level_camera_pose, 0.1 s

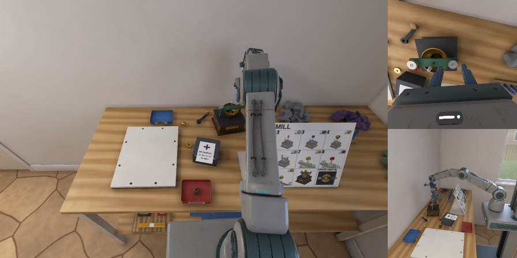R 252 610 745, 0 100 0, 96 0 28, 44. Base. Head -3 49. Camera 800, 0 75 66, 100 0 0
R563653436500600500596500528044 B500500500 E500500

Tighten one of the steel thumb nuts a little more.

R562649436500600500569500572044
